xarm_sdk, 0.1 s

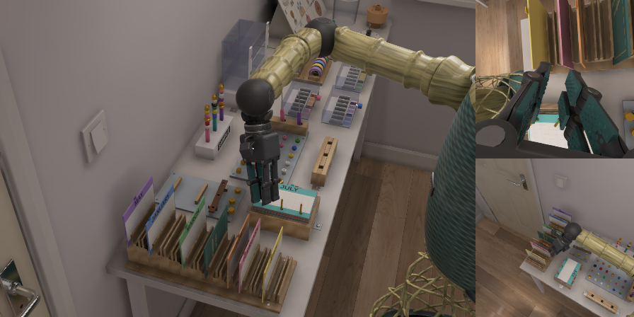R 580 95 179, -22 41 -88, 82 -41 -40, 22. Base. Camera 425 1062 1091, 17 -75 -64, -97 -23 1
arm.set_servo_cartesian([580.3, 94.9, 178.7, -155.9, -14.3, 57.2])
arm.set_gripper_position(167)
base.move(0.0, 0.0, 0.0)

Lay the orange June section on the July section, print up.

arm.set_servo_cartesian([588.9, 112.9, 179.5, -162.7, -11.9, 64.2])
base.move(-0.1, 0.0, 0.0)
